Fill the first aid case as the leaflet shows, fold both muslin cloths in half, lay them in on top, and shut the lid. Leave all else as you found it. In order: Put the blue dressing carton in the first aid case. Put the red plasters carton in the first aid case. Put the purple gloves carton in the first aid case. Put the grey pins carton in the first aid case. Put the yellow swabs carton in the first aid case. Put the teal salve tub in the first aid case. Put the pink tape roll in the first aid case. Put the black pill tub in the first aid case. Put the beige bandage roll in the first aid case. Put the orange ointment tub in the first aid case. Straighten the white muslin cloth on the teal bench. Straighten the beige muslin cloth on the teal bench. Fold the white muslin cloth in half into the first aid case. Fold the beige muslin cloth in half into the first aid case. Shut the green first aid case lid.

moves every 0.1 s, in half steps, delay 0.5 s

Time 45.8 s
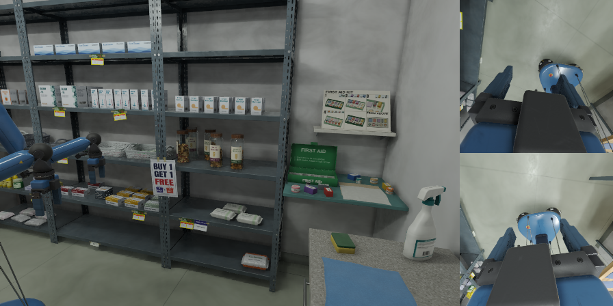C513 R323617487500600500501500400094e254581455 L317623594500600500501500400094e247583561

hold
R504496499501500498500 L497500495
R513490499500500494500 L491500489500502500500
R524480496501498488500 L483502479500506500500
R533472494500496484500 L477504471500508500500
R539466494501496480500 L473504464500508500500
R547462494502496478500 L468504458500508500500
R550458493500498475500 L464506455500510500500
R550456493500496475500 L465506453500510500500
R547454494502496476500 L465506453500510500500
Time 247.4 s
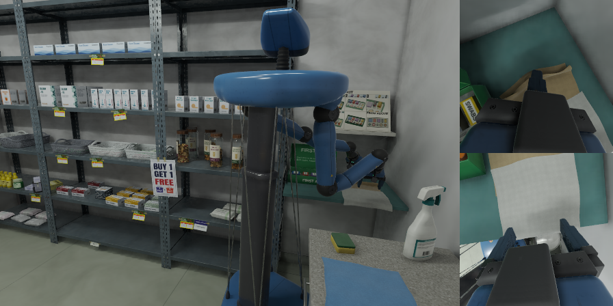C513 R700626593513588545596500473094e623610550 L722624667552576539559500420000e614558633

R538514506490532508497 L463502469494518513500
R538514506490532508500 L463502469494518513508
R538512504488532507497 L464500472495518511500
R536512504488532507500 L464500472495516511504
R536514506490532508497 L462500471494516513500
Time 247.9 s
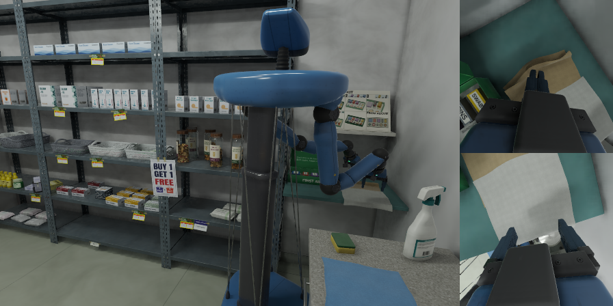C513 R707628594516592536588503453087e628610552 L715624662551580531550502414004e607572632

R534514505490532508500 L463502469494518513503
R530512504492534508497 L465502470494518513500
R526510505494534507500 L467502470496516514504
R521508508494532507496 L467504470496516514500
R517508507496532507500 L469508469496516514504
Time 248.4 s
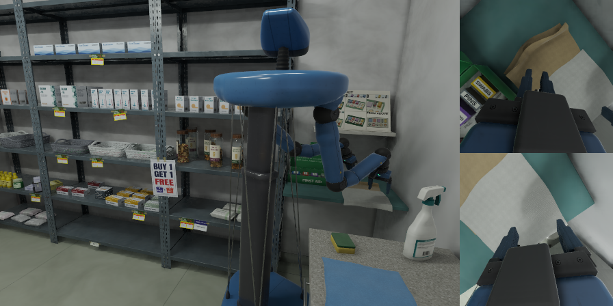C513 R718632595518596520570502428078e637607557 L705624654545587519535502406020e600581631

R513508506498534508497 L473510468496516514500
R511508507498534508500 L478512467498516514504
R509508506500534508497 L480514466498516514500
R509508506500534508500 L482516466498516514504
R509508506498534508497 L485520465500516515500
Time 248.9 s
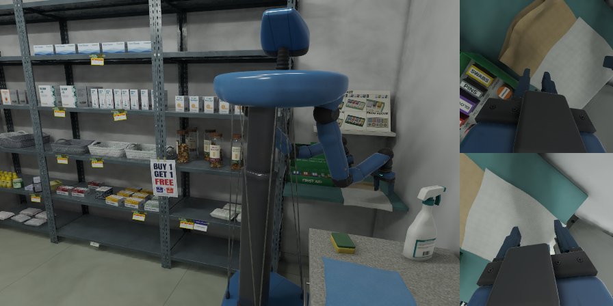C513 R725636597515599508544501410071e646603562 L695625645537593509519502402031e596585629

R510506509498534508500 L487522463502516515504
R511508507500534508497 L489522464500516515500
R511508507500532506500 L489522464500516515504
R507506506498530506497 L489522464502516515500
R507504506498526506496 L489520464502516515504
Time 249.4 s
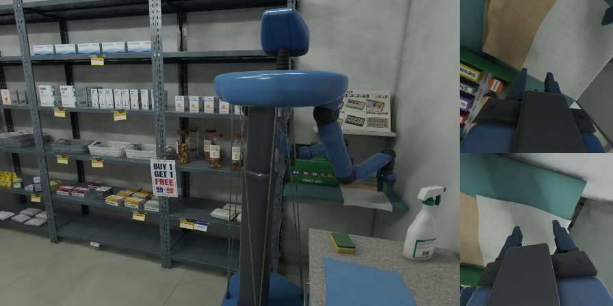C513 R728638599509600504515502401065e652600565 L690628637526596503505502400039e596585627

R505504503501520504500 L487520463500516515500
R503502503501514502500 L489522466500514515503
L490518468501514513500
L490516475501512511500
L493512479500508508500
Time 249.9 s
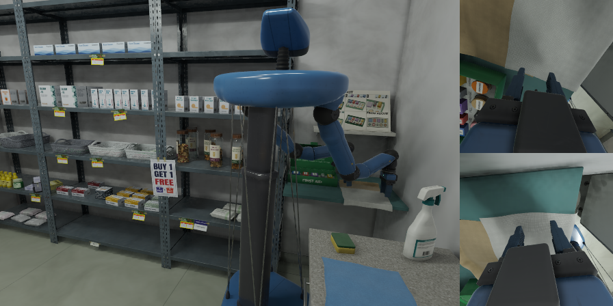C513 R731640601502600500481500402055e657596568 L686635626511599501487503401051e599582623

L495508486500506506500
L498502493
hold
hold
hold
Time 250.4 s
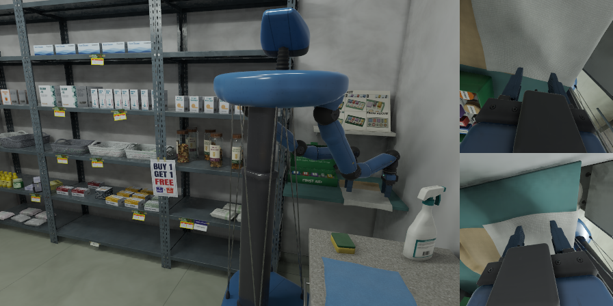C513 R731641602500600500473500404055e659595569 L683641618499600501475501403054e604577619

hold
hold
L498498499
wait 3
R500504500 L500502500
R500508500 L498506499
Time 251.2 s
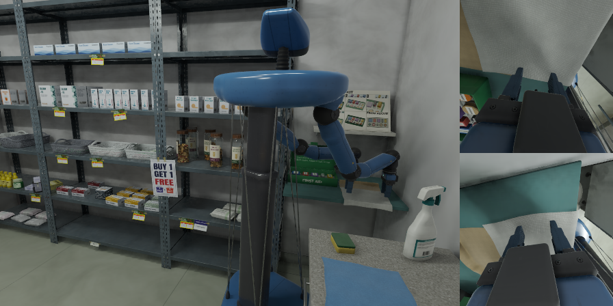C513 R731641602500600500473500404055e659595569 L683641616497600501473501404054e605575618

R498512499 L498512499
R498516499 L499516498499500502500
R498518499498500499500 L501516498
R498518499 L501516498498500499500
R498514499 L501514498
R500508500 L500508500
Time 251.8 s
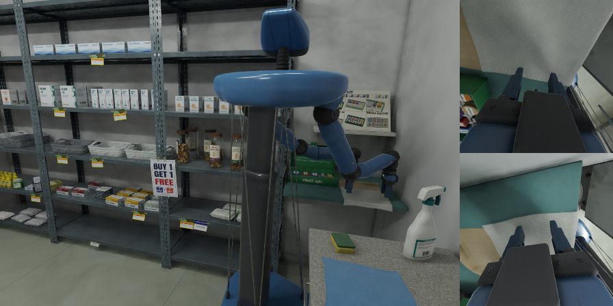C513 R731642602500600500473500404055e659595569 L683642616497600501473501404054e605576618

L500502500
R500500500
L500500500
hold
hold
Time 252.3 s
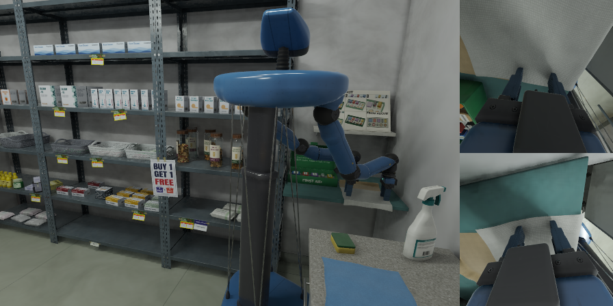C513 R731647601500600500473500404055e658596569 L683646616497600501473500404054e606574618

R500502500 L498502499
L498504499
R501502498 L500506500
R501504498 L500508500
R500504500
R500506500
hold
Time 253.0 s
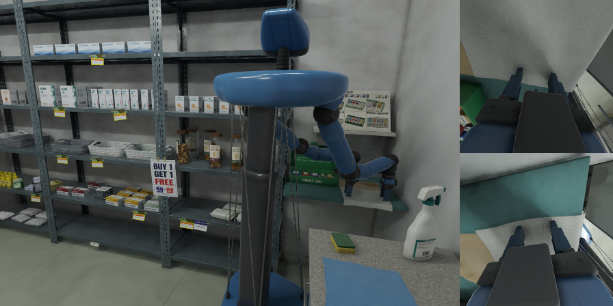C513 R731647602500600500473500404055e658596569 L683647616497600500473500404054e606574618

R500506500 L498506499
R500508500
hold
hold
R500508500499500502494 L500506500499500502495
R500506500
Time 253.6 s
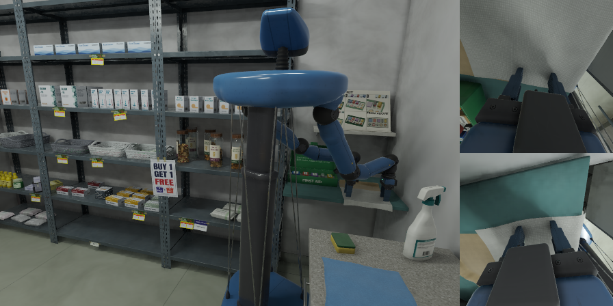C513 R731647601501600500473500404055e658596568 L683647616497600501473500404054e606574618

L500508500
hold
L498506499
R500508500 L498506499499500502497
R500508500499500502494 L498506499499500502493
hold
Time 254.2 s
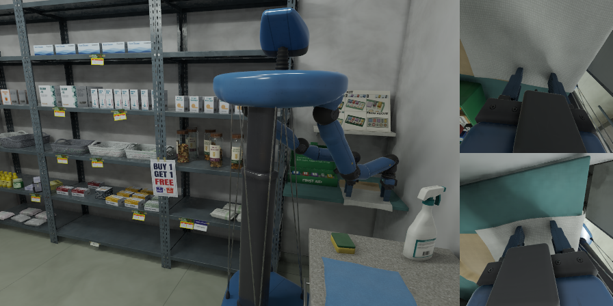C513 R731647601500600500473500404051e658596568 L683647616497600501473500404054e606574618

R500506500498500499497 L498508499
hold
R501508498499500502496 L498508499499500502494
hold
L498506499
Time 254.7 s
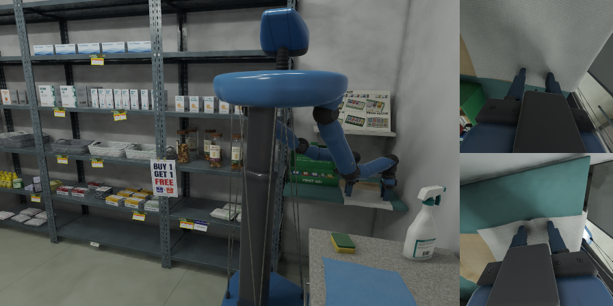C513 R731647601500600500473500404044e658596569 L683647616497600501473500404043e606573618

hold
R501508498499500502493 L498508499499502502493
hold
L496506499499500502500
hold
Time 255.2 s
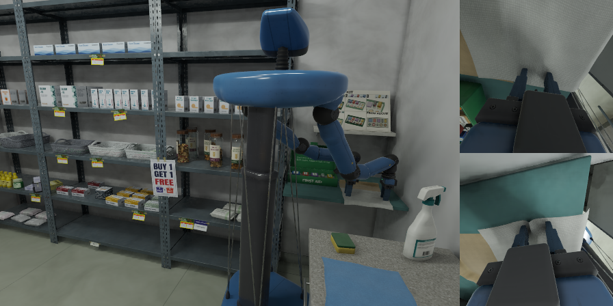C513 R731647602500600500473500404037e658596569 L683647616497600501473500404037e607573618

R499508498498500499493 L499508498499500502494
hold
hold
L498506499
R499508498499500502494 L498506499499500502493
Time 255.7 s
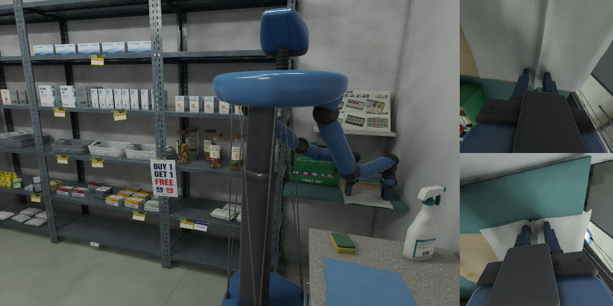C513 R731647602500600500473500404031e659595569 L683647616497600501473500404030e606573618

hold
hold
hold
R501508498499500502493 L497506497499500502494
hold
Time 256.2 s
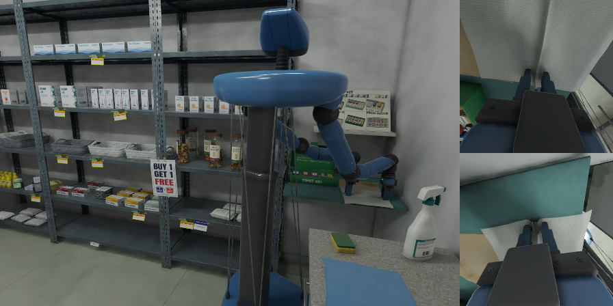C513 R731647602501600500473500404024e658596569 L683647616497600501473500404025e607573618

hold
L498508499
R501508498498500499495 L498508499499500502496
hold
L496506499499500502497
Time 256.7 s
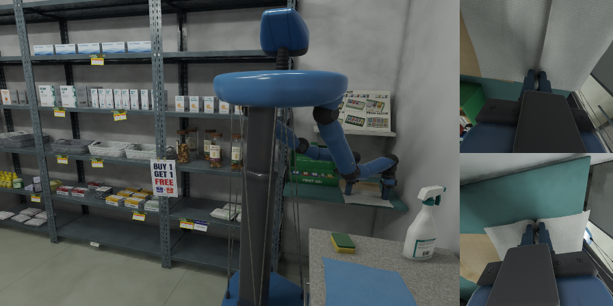C513 R731647602500600500473500404013e658596569 L683647616497600501473500404012e607573618

hold
R500508500499502502495
L498508499
R501508498500500500500
hold
